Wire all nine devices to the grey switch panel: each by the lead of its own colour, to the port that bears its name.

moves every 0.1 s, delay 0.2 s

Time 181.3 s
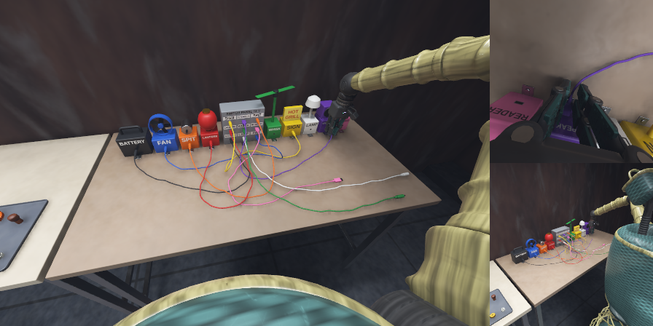C544 R606639451498600508402500481016e628525343 E487544

R498499503
R498499499
R498499498
R499498498
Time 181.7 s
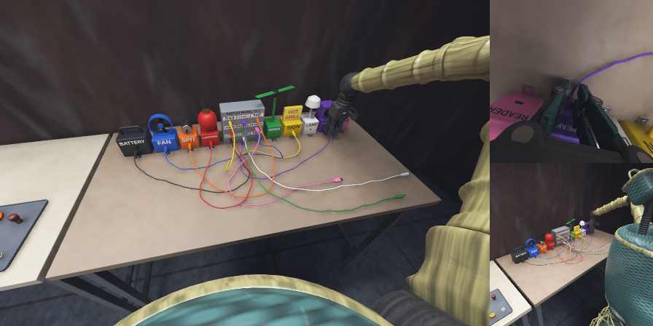C544 R606639451498600509402500481016e628525342 E487544

hold
hold
R499499499500500500500
hold
hold
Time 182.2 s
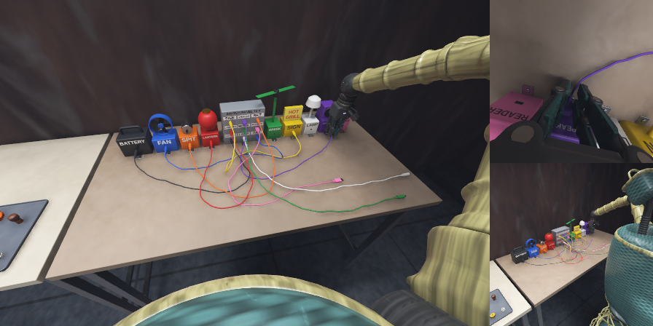C545 R606639450498599510402500481016e629524341 E487544

hold
hold
R500499499
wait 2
R500499499500500500530
R499499499
R499498499501500500500
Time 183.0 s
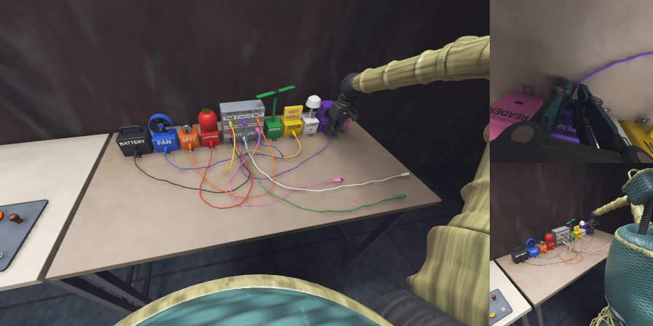C545 R606639450498599510402500481016e629524341 E487544

hold
R499497498
R501489492
R503481484500501500500
